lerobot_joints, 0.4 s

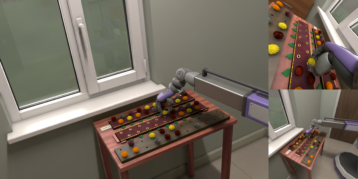R joints -25 92 238 29 -68 -54, 718 415 46, 0 0 -100, 28 96 0, 20, tips 15 29 122, 23 64 123, 6 64 123, -8 29 64, -17 31 56. Torso joints 468. Camera -427 711 804, 88 -11 -46, -19 -97 -12
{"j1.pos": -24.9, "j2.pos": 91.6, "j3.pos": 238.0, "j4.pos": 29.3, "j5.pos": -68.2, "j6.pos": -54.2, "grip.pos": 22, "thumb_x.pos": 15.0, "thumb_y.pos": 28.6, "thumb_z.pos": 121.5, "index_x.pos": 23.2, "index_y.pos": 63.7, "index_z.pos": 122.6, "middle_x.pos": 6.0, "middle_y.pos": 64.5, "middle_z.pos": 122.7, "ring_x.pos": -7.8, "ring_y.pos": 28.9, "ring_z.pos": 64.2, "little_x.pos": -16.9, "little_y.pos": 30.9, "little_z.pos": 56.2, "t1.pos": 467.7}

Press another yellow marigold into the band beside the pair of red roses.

{"j1.pos": -24.9, "j2.pos": 91.0, "j3.pos": 238.5, "j4.pos": 29.4, "j5.pos": -67.7, "j6.pos": -54.5, "grip.pos": 6, "thumb_x.pos": 17.0, "thumb_y.pos": 47.6, "thumb_z.pos": 114.5, "index_x.pos": 21.7, "index_y.pos": 52.9, "index_z.pos": 120.8, "middle_x.pos": 5.8, "middle_y.pos": 53.8, "middle_z.pos": 118.9, "ring_x.pos": -8.2, "ring_y.pos": 28.3, "ring_z.pos": 63.4, "little_x.pos": -15.9, "little_y.pos": 30.9, "little_z.pos": 56.6, "t1.pos": 467.7}
